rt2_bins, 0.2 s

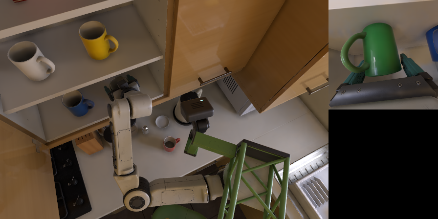R 529 562 604, 51 68 -53, -80 60 0, 94. Camera 149 246 1342, 41 12 -90, 33 -94 3

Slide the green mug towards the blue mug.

0 118 116 144 128 128 128 0
